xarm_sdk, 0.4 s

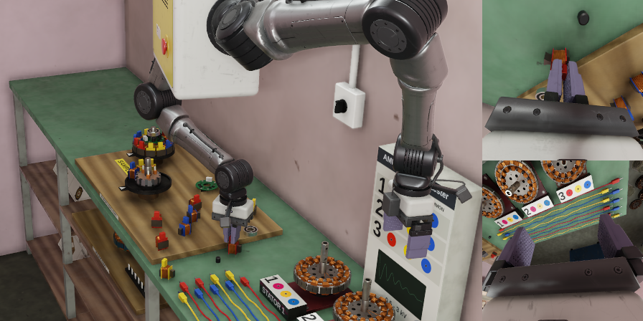R 301 -447 1135, 0 0 -100, 0 -100 0, 94. L 105 97 849, 0 0 -100, -82 58 0, 7. Base. Camera -350 -1648 1893, 24 88 -42, 97 -24 4
right.set_servo_cartesian([301.3, -446.8, 1134.6, -180.0, 0.0, 0.0])
right.set_gripper_position(850)
left.set_servo_cartesian([104.6, 97.2, 848.6, 179.9, 0.3, -125.4])
left.set_gripper_position(67)
base.move(0.0, 0.0, 0.0)

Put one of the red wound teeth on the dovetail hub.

right.set_servo_cartesian([301.3, -446.7, 1134.6, -180.0, 0.0, 0.0])
left.set_servo_cartesian([103.9, 99.8, 902.2, 179.9, 0.3, -125.8])
left.set_gripper_position(4)
